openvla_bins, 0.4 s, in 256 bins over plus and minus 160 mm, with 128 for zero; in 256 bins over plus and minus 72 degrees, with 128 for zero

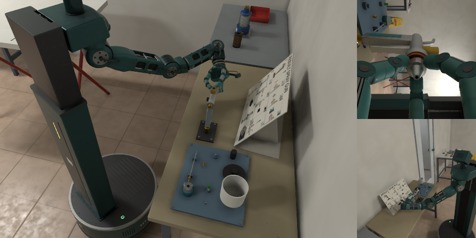R 164 -141 1236, -24 67 -70, -46 -71 -53, 22, tips 0 -19 153, 17 10 153, -17 10 153. Base. Camera 1735, 2 -71 -70

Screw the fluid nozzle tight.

128 128 127 121 146 109 8 128 132 126 123 125 125 133 125 125 128 128 128
